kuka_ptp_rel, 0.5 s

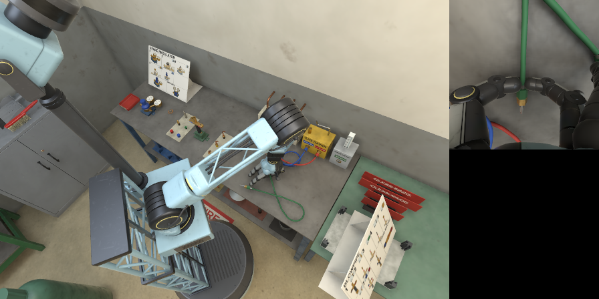R joints -1 62 22 114 -57 21 -103, 545 189 12, -11 1 -99, -98 14 11, 3, tips 0 -16 155, 30 112 166, 0 10 160, -30 104 172. Torso joints 679. Base. Camera 278 -404 1344, 6 55 -84, 94 -32 -15

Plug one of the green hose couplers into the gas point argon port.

PTP_REL {A1 5.25, A2 -2.97, A3 8.44, A4 -4.30, A5 12.06, A6 9.01, A7 1.68}
GRIP(0.0)
SET_thumb({thumb_x 0.0, thumb_y 1.1, thumb_z -0.5})
SET_index({index_x 0.0, index_y -8.1, index_z 5.2})
SET_middle({middle_x 0.0, middle_y -1.3, middle_z -0.3})
SET_ring({ring_x 0.0, ring_y -0.5, ring_z 0.2})
